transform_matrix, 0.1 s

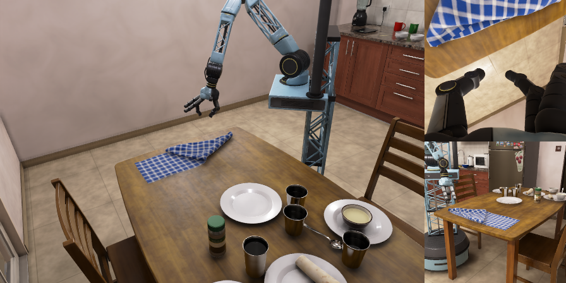R 563 144 148, 24 5 -97, 92 30 24, 44, tips 0 -35 176, 30 122 159, 0 32 179, -30 125 157. Camera 0 1835 968, 26 -83 -50, -96 -27 -5
matrix: -0.298 0.924 0.238 0.563 0.954 0.296 0.048 0.144 -0.026 0.241 -0.970 0.148; gripper: 0.044; thumb: 0.000 -0.035 0.176; index: 0.030 0.122 0.159; middle: 0.000 0.032 0.179; ring: -0.030 0.125 0.157

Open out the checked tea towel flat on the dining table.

matrix: -0.084 0.964 0.251 0.594 0.988 0.113 -0.106 0.180 -0.131 0.239 -0.962 0.152; index: 0.030 0.126 0.156; ring: -0.030 0.125 0.156
